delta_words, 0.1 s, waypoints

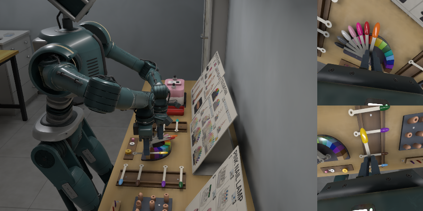R -52 664 1059, 1 100 0, 2 0 -100, 8. L -2 718 1268, 0 100 1, 23 1 -97, 8. Base. Camera 781, 0 41 91, 100 1 0

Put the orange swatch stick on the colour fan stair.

R close 8 L down 13 ccw 1 close 8 B501501500
